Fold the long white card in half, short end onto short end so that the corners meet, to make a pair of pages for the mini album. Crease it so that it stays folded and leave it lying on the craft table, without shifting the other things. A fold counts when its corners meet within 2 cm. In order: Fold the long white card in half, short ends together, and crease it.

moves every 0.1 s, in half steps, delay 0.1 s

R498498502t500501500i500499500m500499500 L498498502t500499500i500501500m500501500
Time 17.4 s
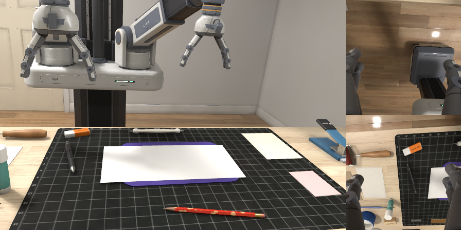C521 R437538411500600500598500518126t500425646i512574647m488574647e427485433 L530536477501600500402501482126t500575645i512426647m488426647e516487496

R502498500502504498500t500509500i500491500m500491500 L501498494498498502500t500491500i500509500m500509500
R507498495505512493500t500512500i500488500m500488500 L503498479495496505500t500488500i500512500m500512500
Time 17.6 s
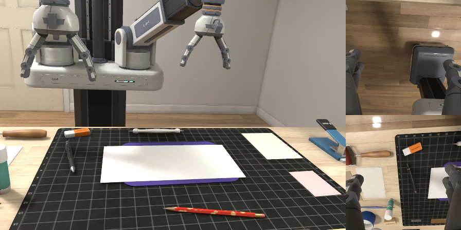C521 R437538411500600500598500517126t500426646i512573647m488573647e427486433 L530537477501600500402500482126t500574646i512427647m488427647e516487496

R509500494509518490500t500511500i500489500m500489500 L505498469493494505500t500489500i500511500m500511500
R508500501510522488500t500508499i500492499m500492499 L507498466491494506500t500492500i500511500m500511500
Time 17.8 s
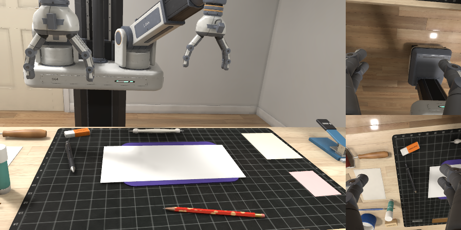C521 R438538410503600502599497512111t500435646i512563647m488563647e427486431 L530537474499600497402498481112t500565646i512436647m488436647e517487494

R507502507510524488500t500505500i500496500m500496500 L506500465491494508500t500493500i500511500m500511500
R506504509512524488500t500500501i500501500m500501500 L506502461491492508500t500494500i500511500m500511500
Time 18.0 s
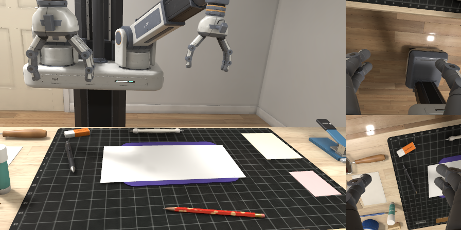C521 R439539410507600506600492504102t500440646i512559647m488559647e426486429 L531537470496600494402495479101t500561646i512442647m488442647e519487493

R507506507512526486500t500505502i500493501m500493501 L507504458489492508500t500494500i500511500m500511500
R507508505512526486500t500500499i500498500m500498500 L507504456489492510500t500494500i500511500m500511500
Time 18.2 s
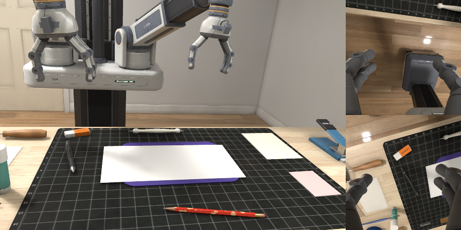C521 R440540411512599509599488495102t500440646i512559647m488559647e424487428 L532537466494599491403492476091t500557646i512449647m488449647e521487490

R509508505514528486500t500507500i500494500m500494500 L509506456489490510500t500493500i500511500m500511500
R511510502514530484500t500519499i500486500m500486500 L508506452487490510500t500492500i500511500m500511500
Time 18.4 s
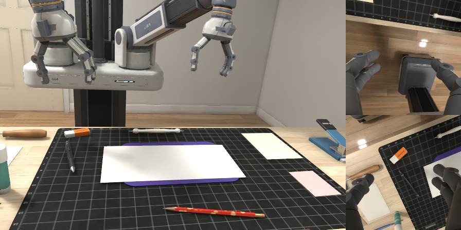C521 R441541411518598512597484485096t500442646i512555647m488555647e422488427 L533538461490599488404487473081t500553646i512455647m488455647e523488488

R512510498514530484500t500504500i500497500m500497500 L510508452487490510500t500491500i500512500m500512500
R513512496516530483500t500494499i500506499m500506499 L510510450487490510500t500491500i500511500m500511500
